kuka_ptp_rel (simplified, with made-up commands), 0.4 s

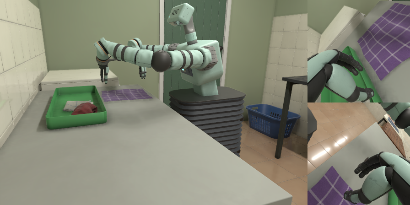R joints 94 55 -58 121 123 -73 9, 408 -7 127, 0 0 -100, -11 99 0, 40, tips 12 14 105, 18 66 106, 4 66 106. L joints 95 49 -57 70 136 -88 -18, 629 100 127, 0 0 -100, -11 99 0, 40, tips 13 -13 104, 18 -65 105, 3 -66 105. Torso joints 137. Base. Camera 673 1305 346, -24 -93 -28, -97 25 0

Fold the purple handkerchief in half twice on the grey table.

R: PTP_REL {A1 0.78, A2 -1.44, A3 -0.70, A4 -1.19, A5 -0.30, A6 -0.32, A7 0.56}
L: PTP_REL {A1 -0.64, A2 0.42, A3 0.42, A4 -0.59, A5 0.60, A6 -0.29, A7 -1.09}
L: GRIP(39.5)
SET_base({forward -16.7, left -73.8, turn_left -4.86})
